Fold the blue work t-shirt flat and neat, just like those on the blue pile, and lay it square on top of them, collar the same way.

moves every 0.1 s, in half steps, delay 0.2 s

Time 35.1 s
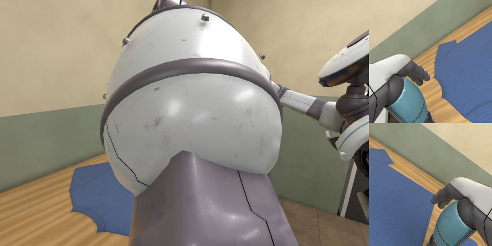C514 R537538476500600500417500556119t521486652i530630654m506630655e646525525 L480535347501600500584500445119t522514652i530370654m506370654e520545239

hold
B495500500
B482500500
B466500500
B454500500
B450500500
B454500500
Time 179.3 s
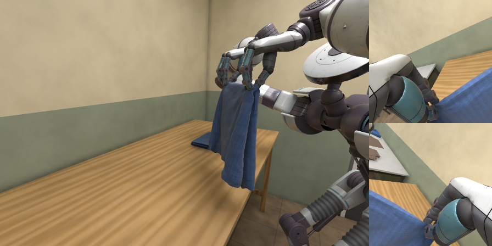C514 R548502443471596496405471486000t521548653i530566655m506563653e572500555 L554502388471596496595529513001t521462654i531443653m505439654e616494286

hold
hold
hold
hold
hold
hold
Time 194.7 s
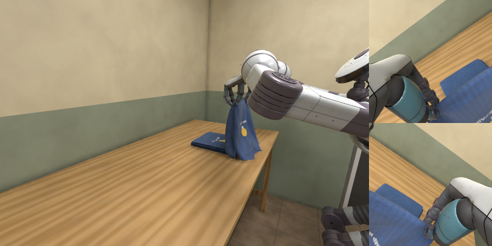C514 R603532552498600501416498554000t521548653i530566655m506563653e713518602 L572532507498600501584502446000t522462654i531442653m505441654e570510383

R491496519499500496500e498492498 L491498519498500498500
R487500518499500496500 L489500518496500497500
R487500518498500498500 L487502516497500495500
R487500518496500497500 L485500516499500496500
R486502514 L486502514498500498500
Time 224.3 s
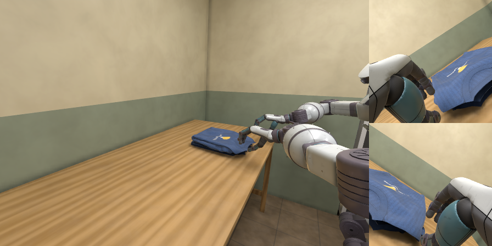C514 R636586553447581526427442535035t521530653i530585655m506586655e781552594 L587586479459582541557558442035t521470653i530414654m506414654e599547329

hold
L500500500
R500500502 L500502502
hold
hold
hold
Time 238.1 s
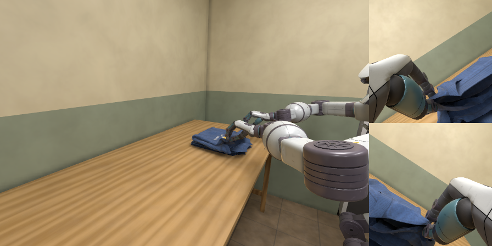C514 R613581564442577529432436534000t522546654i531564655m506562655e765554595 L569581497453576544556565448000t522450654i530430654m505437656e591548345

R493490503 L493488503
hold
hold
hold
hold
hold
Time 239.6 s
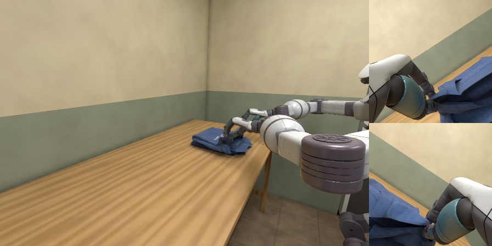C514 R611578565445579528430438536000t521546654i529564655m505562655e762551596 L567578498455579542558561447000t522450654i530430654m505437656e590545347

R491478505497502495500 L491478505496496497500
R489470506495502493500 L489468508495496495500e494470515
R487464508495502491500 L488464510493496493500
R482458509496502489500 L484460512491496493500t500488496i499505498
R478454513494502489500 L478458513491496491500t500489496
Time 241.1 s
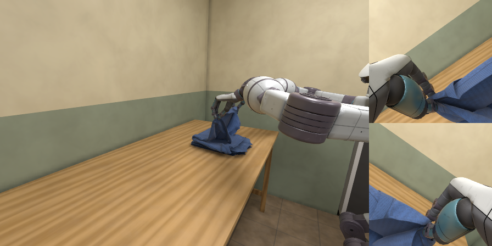C514 R595550575471594518420466550000t522547654i531565655m505561655e738529593 L551550509472594520576535445000t522450654i530429654m506436656e585522368

R466472521495502491500 L468472521493496491500t500489496e500478538
R469474519497504493500 L469476519495496493500e500482536
R473480516497502493500 L473482516497498495500
R480488513497502495500 L480486513497498495500
R491492509498502498500 L489490506
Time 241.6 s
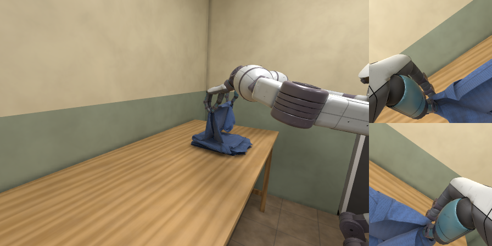C514 R586542581481597513419477553000t522547654i531565655m505561655e726523590 L542542514480597513581524446000t522450654i530430654m505437656e585516379

hold
hold
hold
hold
hold
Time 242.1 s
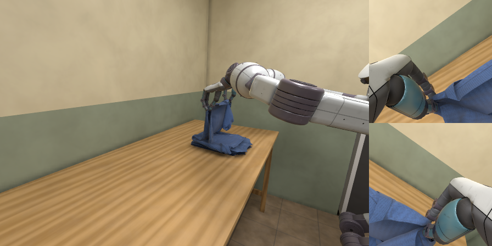C514 R583540583483598511419480554000t522547654i531565655m505561655e722522588 L539540516482598511582521446000t522450654i530430654m505437656e585515383

B503500500
B511500500
B524501500
R493506503 L493506505 B537501500
B548501500
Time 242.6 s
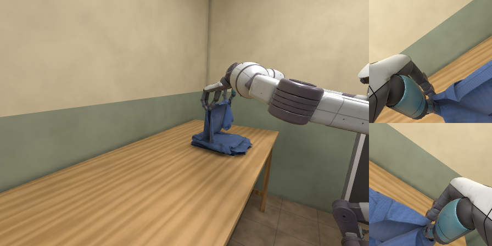C514 R582539583483598512419479554000t522547654i531565655m505561655e721522589 L539540516482598512582522446000t522450654i530430654m505437656e584515383

B556501500
B560502500
B562502500
B560501499
B556501499
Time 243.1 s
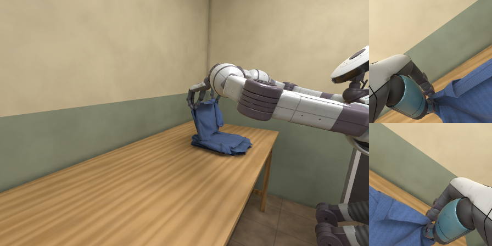C514 R559540598483598512419480554000t522547654i531565655m505561655e698522603 L515541531482598512582521446000t522450654i530430654m505437656e561515398

B548501500
B538501500
B526501500
B513501500
hold
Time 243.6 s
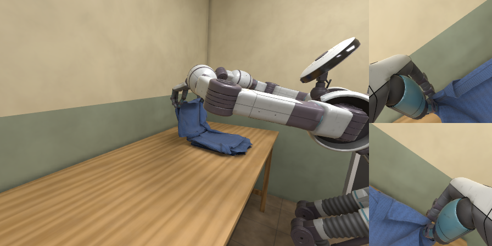C514 R534541614484598511419480555000t522547654i531565655m505561655e674522619 L491541547483598511582521446000t522450654i530430654m505437656e537515413

hold
hold
hold
hold
hold
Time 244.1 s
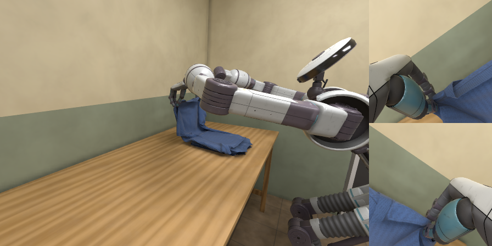C514 R533540614483598512419480555000t522547654i531565655m505561655e672522620 L489540548482598512582521446000t522450654i530430654m505437656e534515415

hold
hold
hold
hold
hold
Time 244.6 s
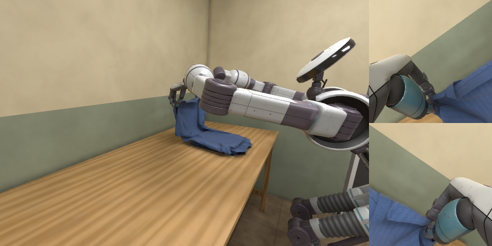C514 R532540615483598512419480555000t522547654i531565655m505561655e672522620 L489540548482598512582521446000t522450654i530430654m505437656e534515415

hold
hold
hold
hold
hold
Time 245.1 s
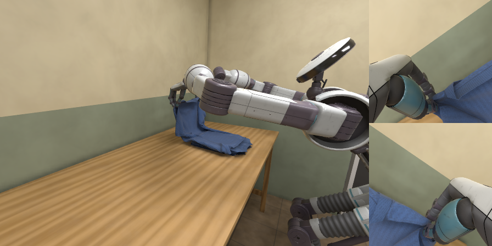C514 R532540615483598512419480555000t522547654i531565655m505561655e672522620 L489540548482598512582521446000t522450654i530430654m505437656e534515415

hold
hold
hold
hold
hold
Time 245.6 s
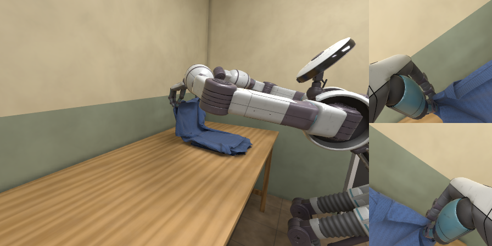C514 R532540615483598512419480555000t522547654i531565655m505561655e672522620 L489540548482598512582521446000t522450654i530430654m505437656e534515415

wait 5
R493508505 L493508505
R484516510498500498500 L486516510498500498500
R480526513 L480524513
R477528515498500498500 L475528514498500498500
R475532516498500498500 L473532514499500496500
R471532516498498498500 L473534516497500495500
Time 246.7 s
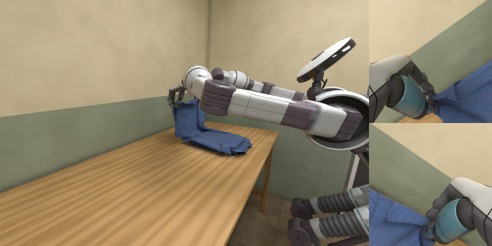C514 R530543616484598511418481555000t522547654i531565655m505561655e669523620 L486543550483598511582520446000t522450654i530430654m505437656e534516417

R469540517497498495500 L469538517496500497500
R468544521497500495500e473510490 L468544521496500497500e500510528
R466546521496500497500 L466548521497500495500
R466548521498500498500 L466548521499500496500t500488496
R466552521497500495500 L467552519499500496500t500486496i499506498m501507497
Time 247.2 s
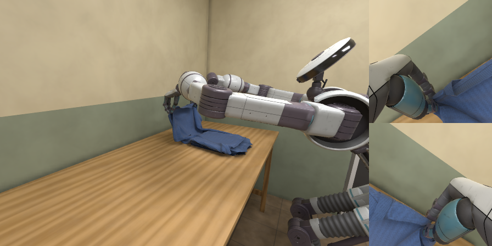C514 R522554621488599508417486555000t522547654i531565655m505561655e662527617 L478554554487599508582515445000t522450654i530430654m505437656e533520424

R466554521497500495500 L466556521497500495500t500488496i500505498m501506497
R467556519497500495500 L466556521497498495500t500489496i500504498
R469560519497500495500e464518482 L470558522497500495500t500488496i500505498e502522539
R469558519497500495500 L471558518497500495500t500489496e502520541
R473558518497500493500 L471558516497500495500t500487496e504522537
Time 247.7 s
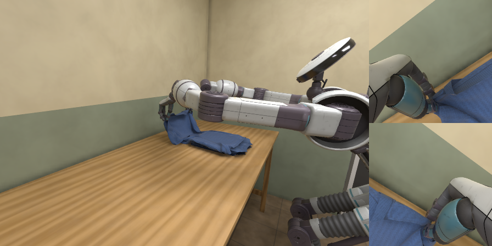C514 R513568627493600504417492555000t522547654i531565655m505561655e653533613 L469568560493600505583508445000t522450654i530430654m506437656e533527434

R473560516497500493500 L473558516497500495500t500485495i499507498m501507497
R473556516499500496500 L475556516497500495500t500487496i500506498m500506497
R475556514499500496500 L475556516497500495500t500489496i500505498
R477552515497500495500 L475550514497500495500t500487496i500506498
R480546513 L480548513497500495500t500488496i499505498
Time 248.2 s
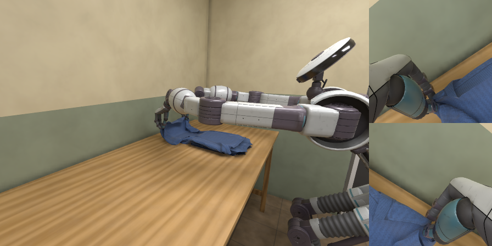C514 R505584631499600501416499555000t522547654i531565655m505561655e642539607 L462584564499600501583502445000t522450654i530430654m506437656e534534445

R482544511498502498500 L482544511
R482538509498502498500 L484538510498498498500
R485534508499500496500 L486534510498498498500i500505499
R489530508 L489530508498500498500
R489524506500500498500 L491526507
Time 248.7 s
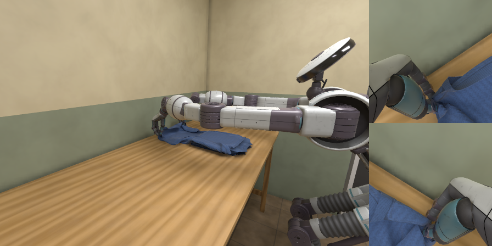C514 R500597635503600498417503555000t522547654i531565655m505561655e633545600 L457597568503600498583496445000t522450654i529430654m505437655e537541456

R495514505 L494512501
hold
hold
L500500500
L500502502498500500500
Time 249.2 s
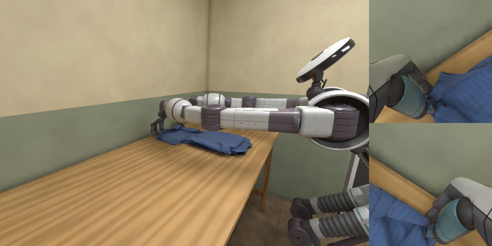C514 R498603636505600497417505555000t522547654i531565655m505561654e629547596 L455602569504600498583495445000t522450654i530430655m505437655e539544461

hold
L500500500
hold
hold
hold
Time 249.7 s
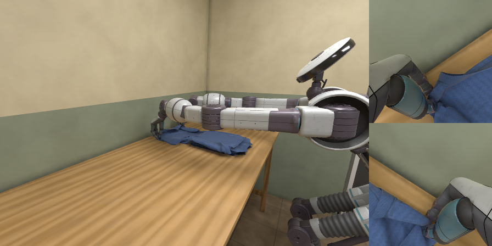C514 R498602636505600497417505555000t522547654i531565655m505561654e629547596 L455602569504600497583495445000t522450654i530430655m505437655e539544462

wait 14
Rt501519493i498486495m501496497 Lt500491497i500503498m501503498
Rt500507496i499498498m501506499 Lt499501498i500497499m501494499
R498500500t500492499i499512499m501513500 L498500502t499512499i500491500m501483500
R498498502t500487500i500516500m500518501 L498498502t499516500i500490501m501484500
R498498502t500485501i500517500m500516501 L498498502t499515501i500492501m500487500
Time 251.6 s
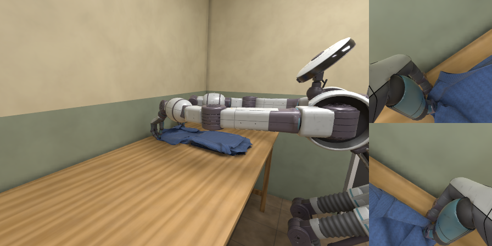C514 R498602636505600497417505555000t521547653i530566655m506565654e629547596 L455602569504600497583495445000t522450653i530428654m505433655e539544461

R498498502t500492500i500508500m500509500 L498498502t500507500m500495499
R498498502t500498500m500503500 L498498502t500502500m500498500
R497496504500500502500i500499500 L496496501
R495494505501500504500e501490504 L493494503502500502500
R493492507503500505500e502492502 L491492505503500505500e500490500
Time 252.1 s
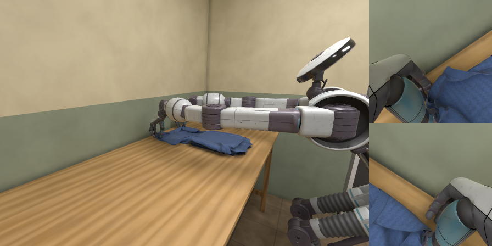C514 R497602636504600497417505555029t522533653i530582655m506583654e628547595 L454602569504600497583494445028t521466653i530418655m506418655e540544463

R495490507503500505500e502496502 L487490504503500507500
R495490507501500504500 L488486502503500507500
R499484508501500504500 L492486499
R501476504 L495478495
R506466503 L497466493
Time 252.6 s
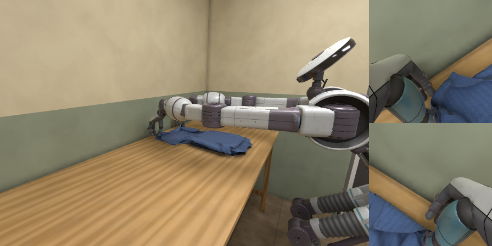C514 R496599638500600499417501555028t522534653i530582655m506583655e628545595 L451599570500600499583499445028t521466653i530418655m506418655e540542463

R508456501 L500454490
R512446502 L502446486
R516438499 L505440483
R526436492500500498500 L514438474
R539438486498500498500e539464533 L524436465498500498500e484462445
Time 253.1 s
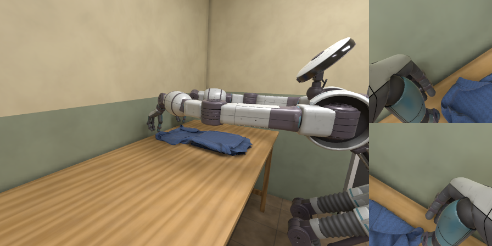C514 R498588639499600500417500555028t522534653i530582655m506582655e631541598 L451588568500600499583500445028t521466653i530418655m506418655e539537460

R544436479496500497500 L531436460499500496500e487460439
R548438479497500495500 L533438457499500496500e487466443
R546442477 L533442457499500496500e488470447
R546448477497500495500 L531448456497500495500e494472446
R548450477 L533452457497500495500e493474452
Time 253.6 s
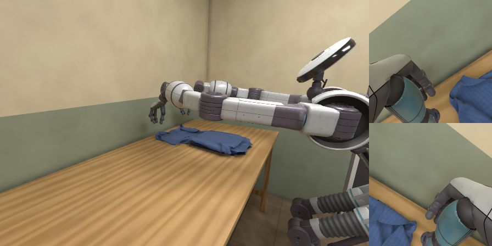C514 R509571635502600499417502555028t522534653i530582655m506582655e641532606 L458571557501600498584498445028t521466653i530418655m506418655e535528446

R550452476497500495500 L537452457497500495500e495476453
R553460474 L539460456497500493500e498480449
R551456474497500495500 L539456458
R553466472495500495500 L542466454497500495500
R553472470495500495500 L542472452497500495500
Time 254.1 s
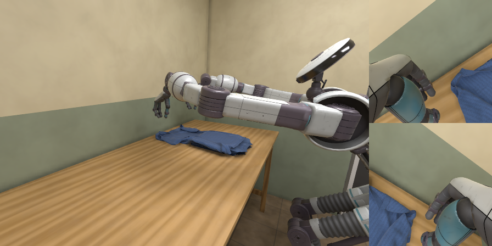C514 R522558628504600498417505555028t522534653i530582655m506582655e653526613 L468558546504600497583495445028t521466653i530418655m506418655e533521431

R555474472497500495500 L542472454497500493500
R557474471497500495500e544482517 L544474452497500493500e502484452
R560474469495498495500 L548474451497500495500e504484450
R562474467495498493500 L549474449497500495500e506484448
R562478465497500493500 L551476449497502493500
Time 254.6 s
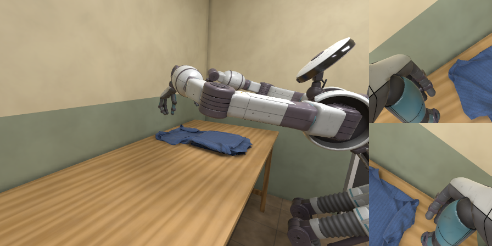C514 R538550620507600495417509555028t522534653i530582655m506582655e665523618 L480550533508600494583491445028t521466653i530418655m506418655e534518416

R562484465497500493500 L551482449495500493500
R562480465495500495500 L551480449497500493500
R564484464495500495500 L555484448497500493500e510490449
R567488460495500493500 L557488446495500493500
R564490464e539492508 L555490450
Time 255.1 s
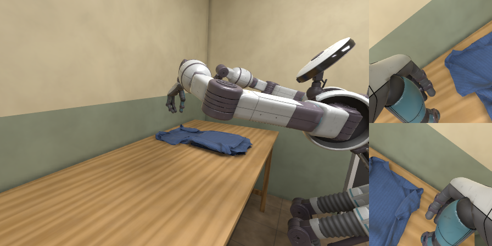C514 R555544610511599492417514555028t522534653i530582655m506582655e677521622 L495545519511599492583486445028t521466653i530418655m506418655e535516401

R540496478497500495500 L533496469497500495500
hold
L498504502
hold
hold
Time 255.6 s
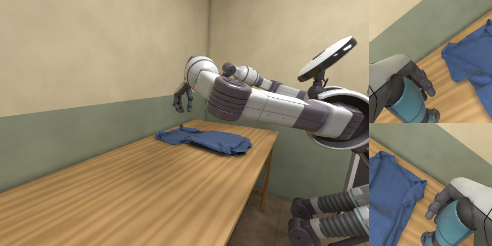C514 R566542604514599490418517554028t522534653i530582655m506582655e686520624 L504543510514599490582483446028t521466653i530418655m506418655e538514392

hold
R502496498
R502498498 L502498500
R500500498
hold
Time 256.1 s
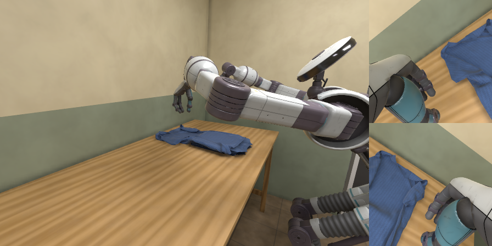C514 R566542604514598490418517554028t522534653i530582655m506582655e685520624 L504543510514598490582482446028t521466653i530418655m506418655e538514392

hold
R502498500 L502500500
R509500497500494500500 L504500515502502500500
R517502497502486502500 L507502530
R525504496502482502500 L512502542500504502500
R529504495502480502500 L515502549502504502500
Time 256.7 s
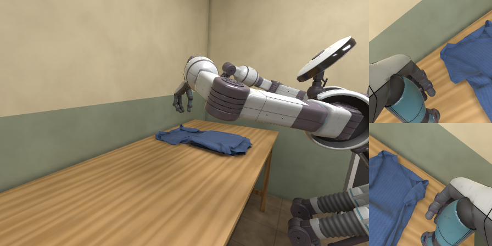C514 R567542603514599491416517552028t522534653i530582655m506582655e686520624 L505543512514598490582483445028t521466653i530418655m506418655e537514393

R533504493500478502500 L516504555502504502500
R536506492500474502500 L517508557502504502500
R538510492502472502500 L518510566504506503500e494496548
R540512490500470502500 L519510572504506503500e496496552
R544510489499470504500e552512506 L520512576503506505500e497494560
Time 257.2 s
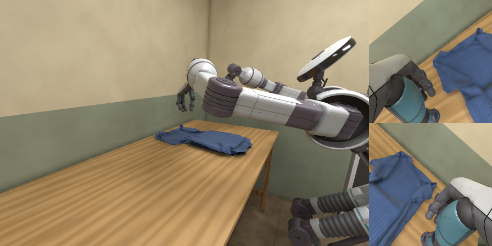C514 R576544601514599496407514533028t522534653i530582655m506582655e696524626 L509544527512599491580485442028t521466653i530418655m506418655e535514404

R546514491499468504500e556514505 L522514580503506505500
R546512489499466504500e552518502 L523512583503506505500e500498567
R547518487499464504500e550522502 L523518583504506503500
R545516487499464504500e553514498 L523514587506506503500
R547522487498464502500 L525526585503506505500
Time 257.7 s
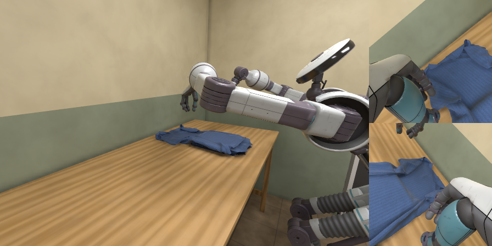C514 R588547599510599501401510503028t522534653i530582655m506582655e710529628 L514547549509599493577489437028t521466653i530418655m506418655e534513421

R545520487497464504500 L524518589505508505500
R546528489497466504500 L523530587504508503500
R542526488497466504500 L521526586504506503500
R540528488496466501500 L521528582503506505500e512512567
R538530488496468501500e537514496 L522532578505506505500e514512563
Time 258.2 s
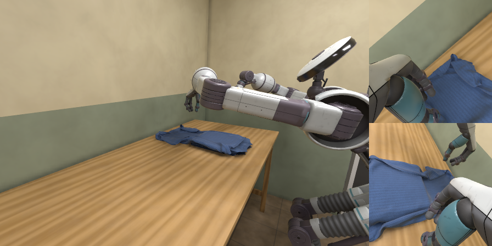C514 R600553595506600503405506470028t522534653i530582655m506582655e724533627 L520553573506600495573492432028t521466653i530418655m506418655e536515441

R536530488498470502500 L521530574505506505500e515512559
R534528489497472504500 L519528572
R532530489496472501500 L518532568504504503500
R530530493496476501500 L516532563504504503500
R524528492498478502500 L513528557504504503500
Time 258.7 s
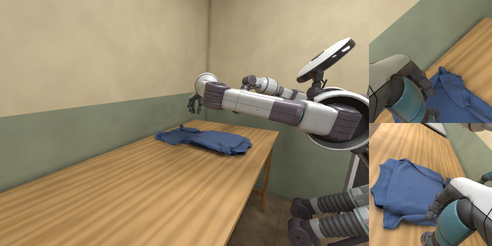C514 R610561592502600502418503443028t522534653i530582655m506582655e734537626 L525561594503600497570496428028t521466653i530418655m506418655e540518460

R522526491498480502500 L515526549504504503500e516510539
R519522493498482500500 L513522543504504503500
R517520493498484500500 L510518538
R513516494498488500500 L507518532
R507510497 L503512519
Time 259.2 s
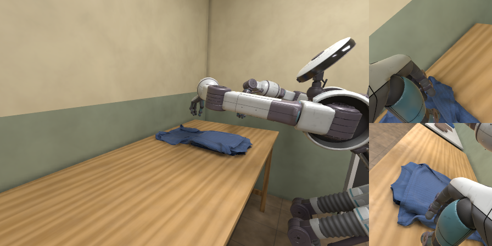C514 R617568589500600501431501428028t522534653i530582655m506582655e739540625 L529568608501600500567499425028t521466653i530418655m506418655e545522472

R502504500500498500500
hold
L500498498502502500500
hold
L500500500500500500500
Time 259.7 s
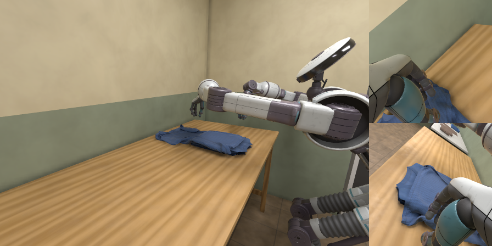C514 R618570589500600500434500425028t522534653i530582655m506582655e740541624 L529570611500600500567500425028t521466653i530418655m506418655e547524477

hold
hold
R498500500 L498500500
R498502502 L498502502
hold
hold
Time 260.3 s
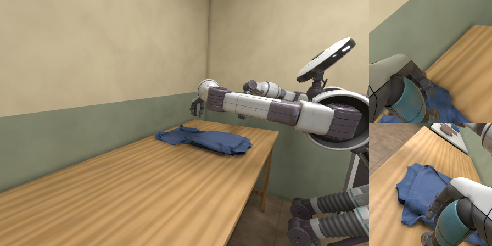C514 R618570589500600500434500425028t522534653i530582655m506582655e740541624 L529570611500600500566500425028t521466653i530418655m506418655e547524476

hold
R499506492 L497506506498498502500
R497514483500498500500 L496512515497496504500
R495520479500496500500 L494520523497494506500
R496522477500496500500 L492526527495492505500
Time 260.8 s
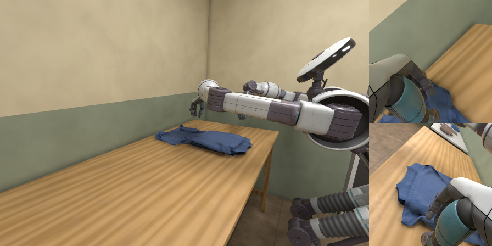C514 R617571588500600500434500425028t522534653i530582655m506582655e740541624 L529571612500600499567500426028t521466653i530418655m506418655e547525477

R496526473500496500500 L489530529495490507500
R495532471500494500500 L491532531495488507500e531504547
R495536471 L491536531493488507500e536506552
R496538473500496502500 L489540531493490507500e537514550
R496540477500496502500 L489542529495490507500e535518546
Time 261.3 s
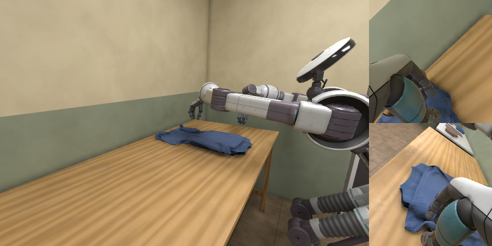C514 R616579581500600501438501422028t522534653i530582655m506582655e737543625 L526579620495600494573500432028t521466653i530418655m506418655e554526488

R497542479498496500500 L490544525495488507500
R497540483498496500500e494504501 L490542523495488507500e537534544
R498540486500496500500 L491542519495490505500e534542540
R498536488 L492540515495492505500
R498534489500498500500 L492536513497494506500
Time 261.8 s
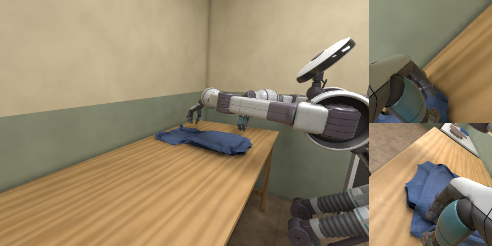C514 R615590575500600500440500420028t522534653i530582655m506582655e735546625 L523590626491599487580500440028t521466653i530418655m506418655e564532502

R499528492 L496530510497494504500
R499522496500498502500 L497522506
R500512498 L499512504500498502500
hold
hold
